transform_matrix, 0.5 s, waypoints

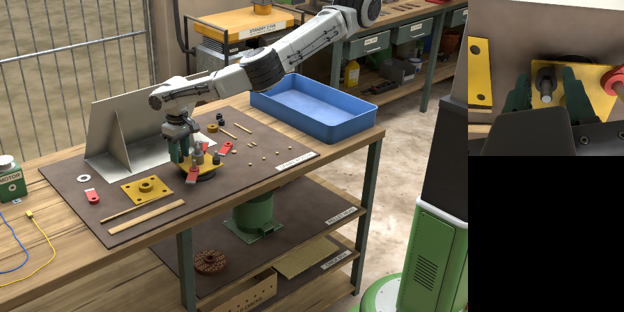R 619 444 71, 1 0 -100, 26 -97 0, 39. Base. Camera -629 1198 903, 68 -53 -50, -62 -78 -1
matrix: 0.967 0.255 0.007 0.619 0.255 -0.967 -0.003 0.444 0.006 0.004 -1.000 0.071; gripper: 0.039
base: 0.000 0.000 0.000

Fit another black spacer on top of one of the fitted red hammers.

matrix: 0.940 0.341 0.026 0.624 0.340 -0.940 0.033 0.400 0.036 -0.023 -0.999 0.150
